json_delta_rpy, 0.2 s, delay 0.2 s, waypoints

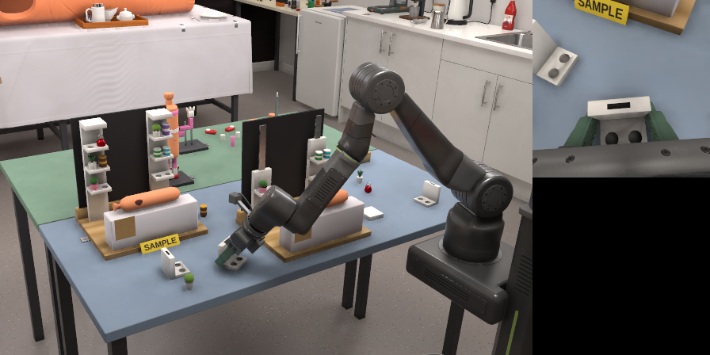R 366 584 785, 53 29 -80, 49 -87 0, 57. Base. Camera -827 1280 1607, 76 -52 -40, -55 -83 3

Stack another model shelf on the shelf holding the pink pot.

{"arm": {"position": {"x": 5.6, "y": -27.7, "z": 60.0}, "rotation": {"roll": 0.3, "pitch": 0.0, "yaw": -5.1}, "grip": 0.45}, "base": {"forward": 0.2, "left": 0.2, "turn_left": 0.0}}
